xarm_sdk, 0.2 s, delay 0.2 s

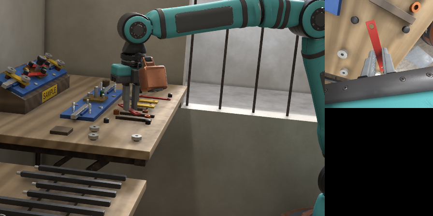R 712 404 66, 0 0 -100, -71 -70 0, 15. Camera 250 1839 447, 24 -94 -24, -96 -26 7
arm.set_servo_cartesian([711.9, 403.7, 66.0, 180.0, 0.2, -45.6])
arm.set_gripper_position(116)

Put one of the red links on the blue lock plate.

arm.set_servo_cartesian([799.0, 324.9, 78.5, 180.0, 0.0, -73.9])
arm.set_gripper_position(0)
